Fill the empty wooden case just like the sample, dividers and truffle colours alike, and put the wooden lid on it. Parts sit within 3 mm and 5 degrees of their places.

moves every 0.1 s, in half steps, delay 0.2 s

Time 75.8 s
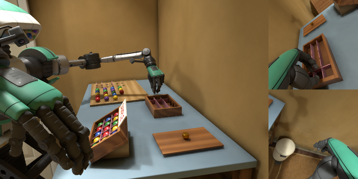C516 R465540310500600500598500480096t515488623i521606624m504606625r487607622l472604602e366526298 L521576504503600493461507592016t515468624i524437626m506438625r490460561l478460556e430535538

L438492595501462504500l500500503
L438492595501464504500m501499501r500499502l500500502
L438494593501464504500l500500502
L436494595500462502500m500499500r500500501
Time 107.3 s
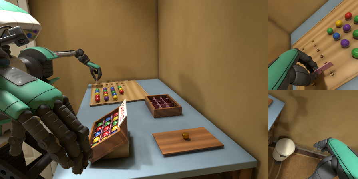C516 R465540310500600500598500479096t515488623i521606624m504606625r487607622l472604602e366526298 L428574593501600500400501490000t515459624i524446626m507446625r490460562l479461556e341525538

L575490408500532498500r500500497l500500498
L575492406500532498500
L573492407500532498500r500499497l500500498
L573492407499532496500
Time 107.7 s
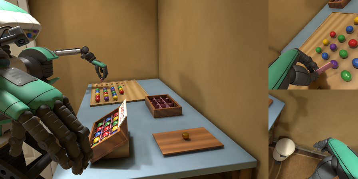C516 R465540310500600500598500479096t515488623i521606624m504606625r487607622l472604602e366526298 L443571575502600500401502513000t515459625i524446626m507446625r490460559l479460553e345524540

L573492407499532496500
L575492406499532496500r500499499l500499499
L575494406500532498500
L575494408501532498500
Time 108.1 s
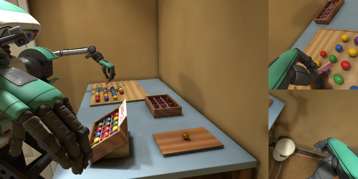C516 R465540310500600500598500479096t515488623i521606624m504606625r487607622l472604602e366526298 L458570556503600499406503535000t515459625i524446626m507446625r490459557l479460552e354525546

L573494409501532498500r499498499l500499499
L573496407499530496500
L573498407499530496500
L573500407499532496500
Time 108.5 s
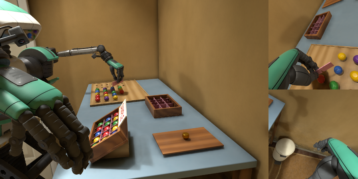C516 R465540310500600500598500479096t515488623i521606624m504606625r487607622l472604602e366526298 L474569537504600499416504555000t515459625i524446626m507446625r490457556l478458551e369525551

L573502409501532496500
L573502409499532496500
L575504406500530498500
L575504406500532498500
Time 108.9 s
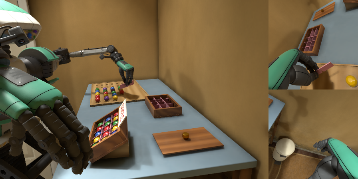C516 R465540310500600500598500479096t515488623i521606624m504606625r487607622l472604602e366526298 L489569518506600498431506572000t515459625i524446626m507446625r490457556l478458551e389528553

L573506407501532496500
L573504409501532496500
L573506407501530496500
L573506407499530496500
